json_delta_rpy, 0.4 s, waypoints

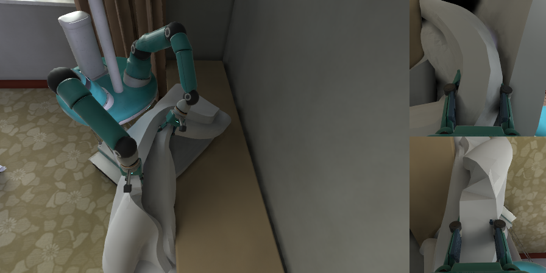R 565 -329 981, 3 -3 -100, -72 -70 0, 29. L 488 -89 977, -17 -61 -77, -57 -57 59, 44. Camera 952 -527 1841, -29 53 -80, 79 60 11

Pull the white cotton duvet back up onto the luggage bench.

{"right": {"position": {"x": 38.4, "y": 49.2, "z": 59.6}, "rotation": {"roll": -4.4, "pitch": -6.7, "yaw": 5.7}, "grip": 0.20}, "left": {"position": {"x": 34.2, "y": 56.5, "z": 72.5}, "rotation": {"roll": -1.2, "pitch": -3.0, "yaw": 3.9}, "grip": 0.37}}
